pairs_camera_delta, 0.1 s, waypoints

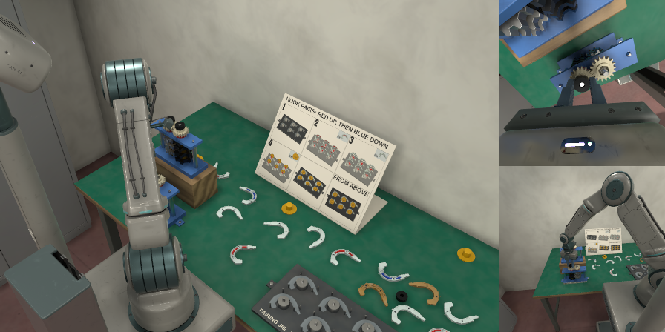R -318 3 1503, 1 76 65, 45 58 -68, 27. Base. Camera 1971, -1 -75 -66

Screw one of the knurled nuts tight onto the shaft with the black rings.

position x=+0 y=-1 z=+1 rotation rx=+0.2 ry=+15.4 rz=+13.4 grip=-4 | base forward=+0 left=+0 turn_left=+0.0
